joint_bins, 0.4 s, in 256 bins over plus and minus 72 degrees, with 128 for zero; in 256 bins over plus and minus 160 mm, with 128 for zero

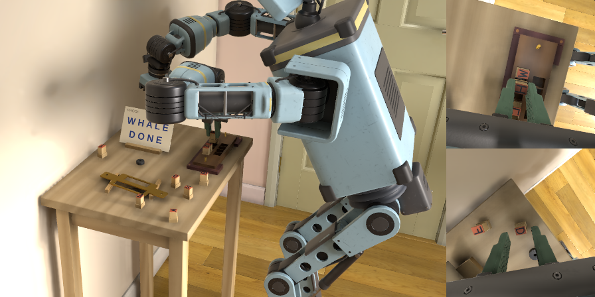R joints 124 13 -104 75 -92 78 -91, 606 -65 68, 16 -8 -98, -43 -90 1, 34. L joints 120 31 -101 127 -98 63 6, 367 32 61, 1 -31 -95, -100 1 -1, 18. Torso joints 380. Base. Camera -129 1587 863, 25 -85 -46, -95 -31 5

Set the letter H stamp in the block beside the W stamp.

128 128 128 128 128 128 128 78 127 128 127 128 128 128 128 27 128 128 128 128
